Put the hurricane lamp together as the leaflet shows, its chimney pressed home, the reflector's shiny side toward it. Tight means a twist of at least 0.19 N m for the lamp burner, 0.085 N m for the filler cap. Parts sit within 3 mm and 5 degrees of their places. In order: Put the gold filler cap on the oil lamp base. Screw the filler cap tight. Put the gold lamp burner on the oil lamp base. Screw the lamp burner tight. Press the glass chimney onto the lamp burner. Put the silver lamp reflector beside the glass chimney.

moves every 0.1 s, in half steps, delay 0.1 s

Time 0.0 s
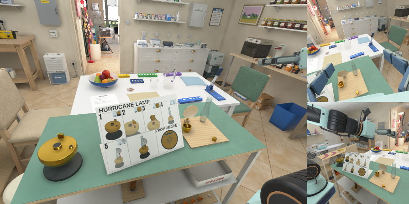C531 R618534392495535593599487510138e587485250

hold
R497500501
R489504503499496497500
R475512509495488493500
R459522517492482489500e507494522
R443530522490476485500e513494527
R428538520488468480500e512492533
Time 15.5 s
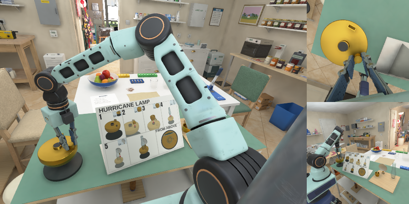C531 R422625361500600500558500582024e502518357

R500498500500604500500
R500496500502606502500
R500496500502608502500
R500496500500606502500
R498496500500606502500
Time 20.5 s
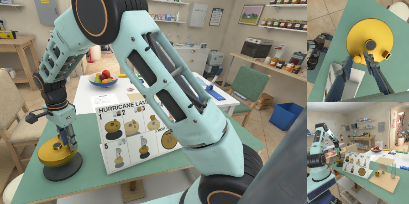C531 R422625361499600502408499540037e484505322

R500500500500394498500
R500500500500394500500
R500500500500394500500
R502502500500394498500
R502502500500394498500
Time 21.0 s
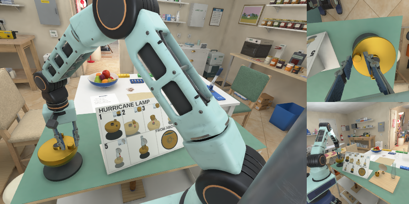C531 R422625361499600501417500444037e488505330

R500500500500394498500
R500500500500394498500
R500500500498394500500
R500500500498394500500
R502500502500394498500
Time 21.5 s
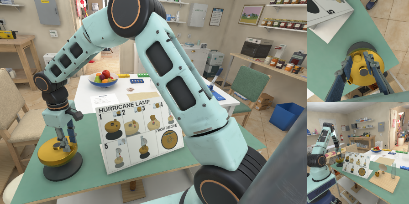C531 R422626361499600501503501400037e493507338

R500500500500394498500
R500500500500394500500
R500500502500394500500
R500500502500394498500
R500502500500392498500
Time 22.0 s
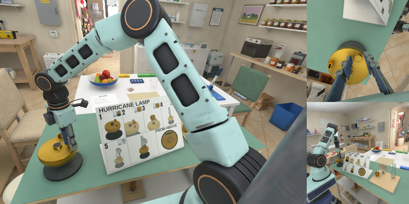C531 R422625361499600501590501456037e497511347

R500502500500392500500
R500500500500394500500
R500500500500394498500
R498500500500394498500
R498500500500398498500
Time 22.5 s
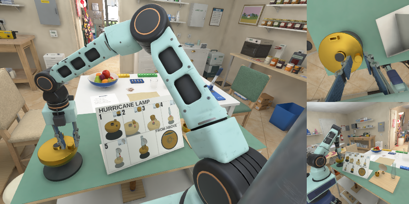C531 R422625361500600501590500544037e500515353

R500500500500416500500
R500500500500440500500
R502502500498468500500
hold
R500500500500498500500
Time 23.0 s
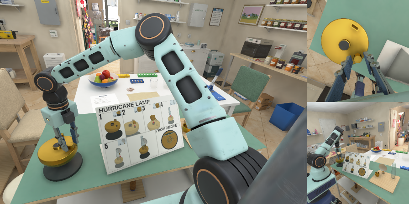C531 R422626361500600501544500590037e502519358

hold
R498500500500502500463
R500500500500502500500
hold
hold
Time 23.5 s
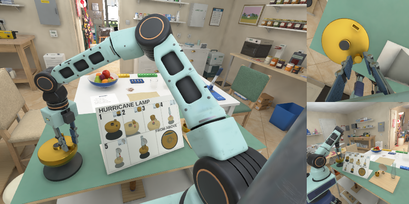C531 R422626361500600501543500590026e502519358

hold
hold
R500500500500504500500
R500500500500522500500e500500500
R500500500500544500500
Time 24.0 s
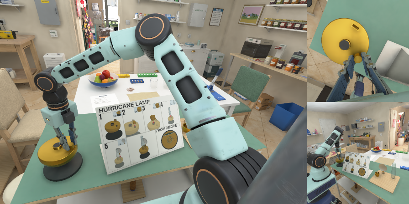C531 R422626361500600501546500589024e502519358

R500500500500574500500
R500500500500596500500
R500500500500604502500
R500500500500606502500
R500500500500608500500
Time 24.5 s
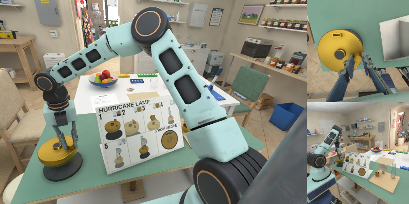C531 R422626361500600500595500530024e500514352

R500500500500606500500
R498500498502608500500
R498500498502606500500
R498498498500606502500
R498498500500606502500
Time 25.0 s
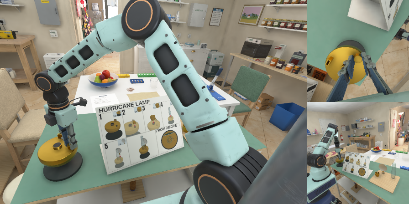C531 R423626361500600501583501444024e496510345

R498498500500608502500
R496498499502608500500
R496498499502606500500
R496498499502606502500
R496498499502608502500
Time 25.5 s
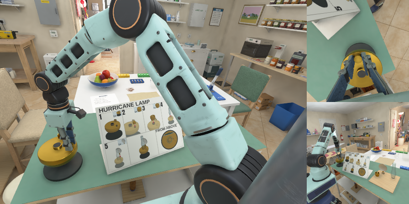C531 R423626361500600501498501400024e492507337

R496498499502606502500
R496498499502606502500
R496498501502606502500
R496498501500606502500
R496498501500606502500
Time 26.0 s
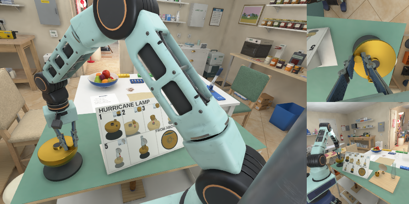C531 R423626361500600501410500457024e486505328

R496498501502604502500
R496498501502606502500
R498498502502608502500
R498498502502606502500
R498498502502606502500
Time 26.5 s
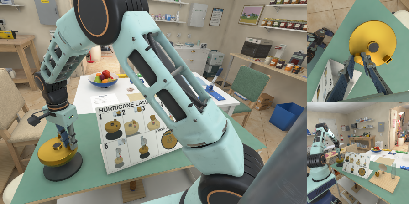C531 R423626361500600501410500544024e483505322

R498498502502606502500
R498498502502606500500
R498498502502604500500
R498498502502604502500e488504477
R498498502502604502500
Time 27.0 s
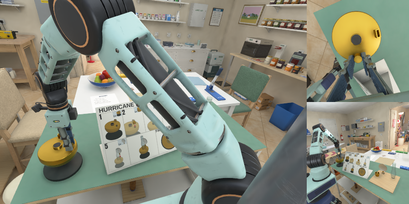C531 R422626361500600500487500599024e478507314

R498498500502586500500
R498498500500560500500
R498498500500534500500
hold
hold
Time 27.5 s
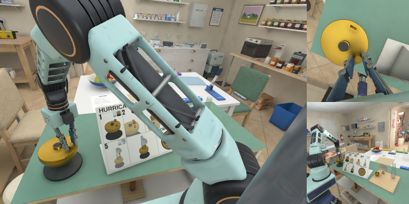C531 R422626361500600500552500585024e475509310

hold
R500498498500500500520
hold
hold
hold
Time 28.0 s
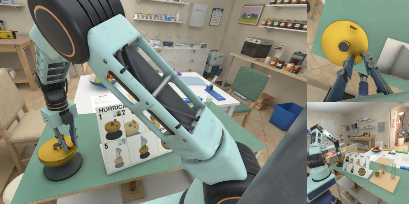C531 R422626361500600501552499585035e475508310

hold
R502500500
R502492500
R500476500
R500466500
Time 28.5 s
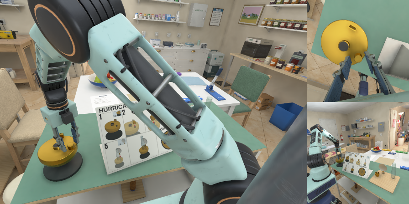C531 R422625361500600501552499585044e475508310

R500462500
R500470500
hold
R500498500
hold
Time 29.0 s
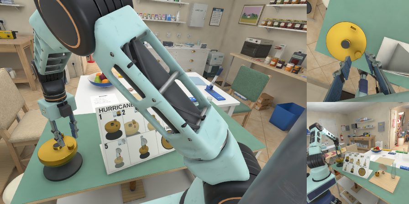C531 R422618361500600501552499585044e478505308

hold
R495486503503498505540
R486468507506494511500
R479444512510488519500
R472428515516484524500
R470418518519482524500
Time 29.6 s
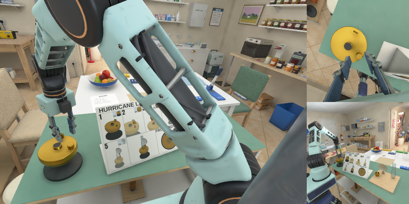C531 R420611363492600505548500588044e482501307

R473414521519482524500
R480416527522480523500
R490418531524480521500
R503422533525480517500
R518426541526478512500
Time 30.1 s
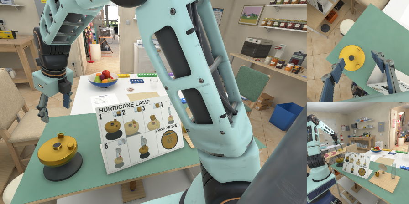C531 R414587370466592522531489594084e501488303

R541436549527476506500
R563448552527478499500
R579464553524480493500
R589478553523482488500
R593492552520484484500
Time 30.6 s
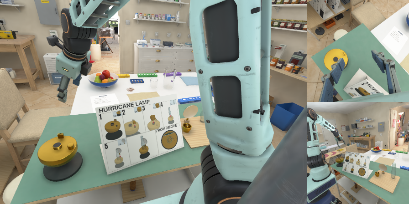C531 R426573382459585534513469594084e515482302

R598498551516486481500
R598500551514488480500
R598500549515488479500
R598500549515486479500
R598500549513486478500
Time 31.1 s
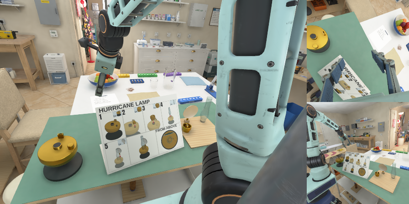C531 R452572396468584543494453588084e526479302

R598500551513486478500
R598500549513488478500
R600500549512488480500
R598500549512486480500
R598502549511486478500
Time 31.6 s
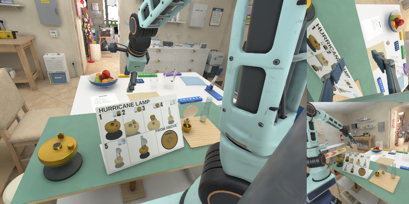C531 R479572409477584549473446580084e532478303

R598500549511488476500
R600500551511488476500
R598500551511486478500
R598500549511486478500
R598500549511488478500
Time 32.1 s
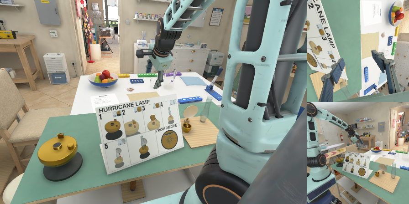C531 R508572424488582556450446568084e533479307

R598500549511488476500
R598500551509488475500
R598500549509488475500
R598504547507486475500
R597512545503484474500
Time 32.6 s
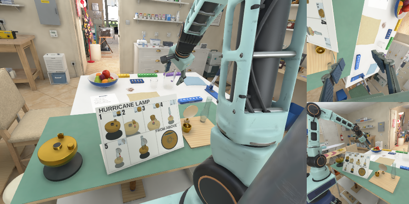C531 R532572436498578562433453557084e532480313

R598524541499484473500
R589542533493482476500
R579556523486478477500
R562570509480478479500
R544578497475480485500e503532562
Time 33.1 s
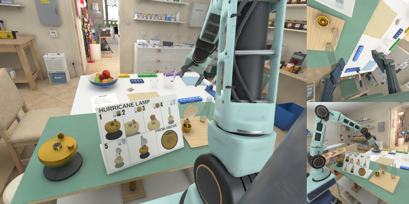C531 R558582446506581558414474544084e537486332

R526584485472480488500e500534561
R515586479469482492500
R507588475468482495500
R500590471468482497500
R496588471467484499500
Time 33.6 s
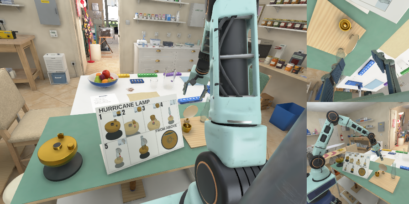C531 R564606442504594534405493532084e537496348

R494586470467484501500
R494588468467482501500
R494582470471482502500
R497564477477486501500
R499542485485492503500
